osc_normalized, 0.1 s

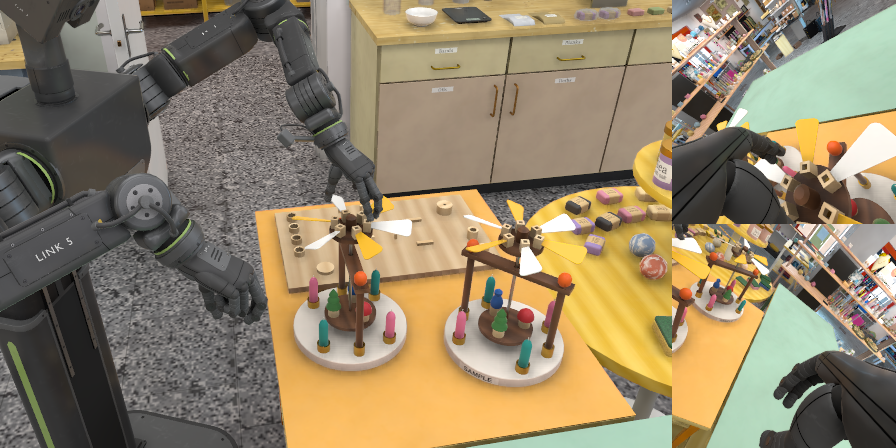R 454 -251 334, 0 0 -100, 99 17 0, 30, tips 12 18 104, 20 61 105, 6 60 105, -8 34 55, -18 33 50. L 526 106 297, 1 -3 -100, -92 39 -2, 81, tips 13 11 103, 20 -89 104, 5 -89 105, -8 -33 55, -18 -33 50. Base. Camera 758 -842 909, -22 80 -56, 97 26 -1

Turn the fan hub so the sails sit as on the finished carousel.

[0.000, 0.000, 0.000, 0.000, 0.000, 0.000, 0.26, 0.000, 0.000, 0.000, 0.000, 0.000, 0.000, 0.000, 0.000, 0.000, 0.000, 0.000, 0.000, 0.000, 0.000, 0.000, 0.000, 0.000, 0.000, 0.000, 0.000, 0.000, -1.00, 0.000, 0.000, 0.000, 0.000, 0.000, 0.000, 0.000, 0.000, 0.000, 0.000, 0.000, 0.000, 0.000, 0.000, 0.000, 0.000, 0.000, 0.000]
